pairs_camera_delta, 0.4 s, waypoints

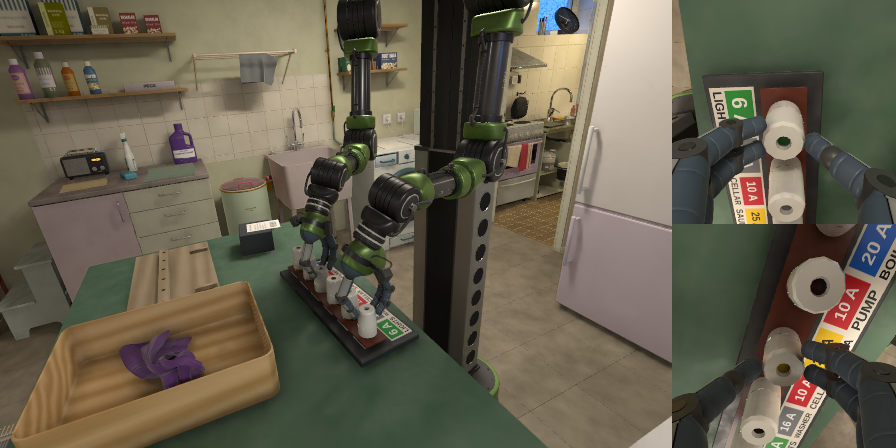R -40 111 880, 7 92 39, 57 -36 74, 34, tips 0 -28 145, 12 23 146, -12 24 147. L 62 172 713, 8 92 38, -92 22 -32, 31, tips 0 26 145, 12 -23 147, -12 -22 147. Base. Camera 529, -7 -92 -38

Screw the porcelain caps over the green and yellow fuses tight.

R: position x=+0 y=+1 z=+0 rotation rx=+4.0 ry=+50.9 rz=+21.4 grip=-21 thumb thumb_x=+0 thumb_y=+18 thumb_z=-5 index index_x=+0 index_y=-12 index_z=-4 middle middle_x=+0 middle_y=-13 middle_z=-4 | L: position x=+0 y=+1 z=+1 rotation rx=+4.4 ry=+51.4 rz=+21.2 grip=-17 thumb thumb_x=+0 thumb_y=-16 thumb_z=-5 index index_x=+0 index_y=+12 index_z=-3 middle middle_x=+0 middle_y=+11 middle_z=-4 | base forward=+0 left=+0 turn_left=+0.0
